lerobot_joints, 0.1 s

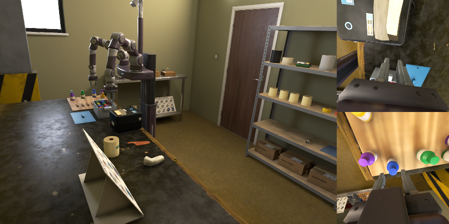R joints 42 55 12 108 1 5 -132, 321 -425 1007, 0 0 -100, 100 -1 0, 46. L joints 35 39 18 106 -1 16 -125, 358 395 1082, 0 0 -100, 100 -1 0, 22. Torso joints 954. Base. Camera 833 2115 1622, -48 -81 -33, -87 49 5
{"right_j1.pos": 42.4, "right_j2.pos": 55.3, "right_j3.pos": 11.7, "right_j4.pos": 107.7, "right_j5.pos": 0.6, "right_j6.pos": 5.0, "right_j7.pos": -132.5, "right_grip.pos": 48, "left_j1.pos": 34.7, "left_j2.pos": 39.2, "left_j3.pos": 18.3, "left_j4.pos": 106.5, "left_j5.pos": -0.6, "left_j6.pos": 16.0, "left_j7.pos": -124.9, "left_grip.pos": 24, "t1.pos": 953.9, "forward.pos": 0.0, "left.pos": 0.0, "turn_left.pos": 0.0}

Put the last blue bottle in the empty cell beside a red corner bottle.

{"right_j1.pos": 42.1, "right_j2.pos": 55.2, "right_j3.pos": 11.8, "right_j4.pos": 108.0, "right_j5.pos": 0.5, "right_j6.pos": 4.8, "right_j7.pos": -132.1, "right_grip.pos": 48, "left_j1.pos": 34.7, "left_j2.pos": 39.2, "left_j3.pos": 18.3, "left_j4.pos": 106.5, "left_j5.pos": -0.6, "left_j6.pos": 16.0, "left_j7.pos": -124.9, "left_grip.pos": 24, "t1.pos": 953.9, "forward.pos": 0.0, "left.pos": 0.0, "turn_left.pos": 0.0}
